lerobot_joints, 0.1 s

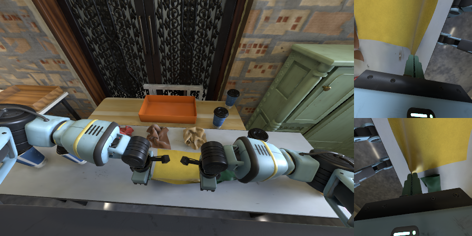R joints 80 32 -87 123 63 -93 2, 326 -95 94, -2 -1 -100, 100 -3 -2, 2. L joints 104 36 -113 125 71 -71 1, 334 137 94, -2 0 -100, -100 3 2, 1. Torso joints 461. Base. Head 3 45. Camera 160 4 631, 71 4 -71, 5 -100 0
{"right_j1.pos": 79.7, "right_j2.pos": 31.7, "right_j3.pos": -87.2, "right_j4.pos": 122.8, "right_j5.pos": 63.0, "right_j6.pos": -92.9, "right_j7.pos": 1.9, "right_grip.pos": 1, "left_j1.pos": 103.7, "left_j2.pos": 36.4, "left_j3.pos": -113.1, "left_j4.pos": 125.4, "left_j5.pos": 71.0, "left_j6.pos": -71.2, "left_j7.pos": 0.9, "left_grip.pos": 1, "t1.pos": 461.4, "forward.pos": 0.0, "left.pos": 0.0, "turn_left.pos": 0.0, "pan.pos": 3.1, "tilt.pos": 45.0}

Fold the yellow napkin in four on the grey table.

{"right_j1.pos": 81.9, "right_j2.pos": 31.2, "right_j3.pos": -84.9, "right_j4.pos": 118.6, "right_j5.pos": 67.5, "right_j6.pos": -93.5, "right_j7.pos": -2.2, "right_grip.pos": 1, "left_j1.pos": 105.4, "left_j2.pos": 36.2, "left_j3.pos": -111.1, "left_j4.pos": 120.7, "left_j5.pos": 77.1, "left_j6.pos": -71.5, "left_j7.pos": -5.1, "left_grip.pos": 4, "t1.pos": 461.2, "forward.pos": 0.1, "left.pos": -0.2, "turn_left.pos": 0.0, "pan.pos": 3.1, "tilt.pos": 45.0}
